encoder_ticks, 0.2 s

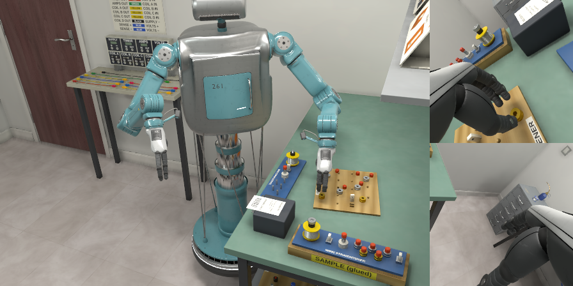R joints 31 35 -13 118 30 -96 26, 492 -283 1021, 0 0 -100, 100 0 0, 96, tips 15 -12 123, 21 106 124, 4 106 125. L joints 27 37 -25 96 37 -63 9, 523 270 881, 0 0 -100, -96 28 0, 27, tips 15 -26 125, 24 -68 126, 6 -67 125. Torso joints 370. Base. Camera 1696 -190 1778, -87 6 -49, 12 99 -7
2397,2445,1898,3395,2394,954,2344,96,15,-12,123,21,106,124,4,106,125,2351,2466,1758,3139,2472,1326,2146,27,15,-26,125,24,-68,126,6,-67,125,370,0,0,2048

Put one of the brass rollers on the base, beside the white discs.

2397,2445,1898,3395,2394,954,2344,96,15,-12,123,21,106,124,4,106,125,2353,2456,1755,3117,2457,1337,2149,27,15,-26,125,24,-68,126,6,-67,125,370,0,0,2048
